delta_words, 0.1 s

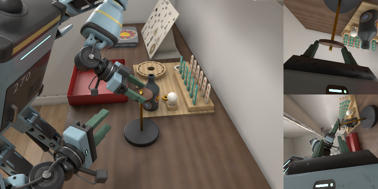R -101 442 461, 47 1 88, 0 100 -1, 44. L -6 488 653, 79 62 1, -2 1 100, 74. Base. Camera 695, 0 61 79, 100 1 0

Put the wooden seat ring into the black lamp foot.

R right 0 L right 1 down 32 tipaway 0 close 8 B500500500
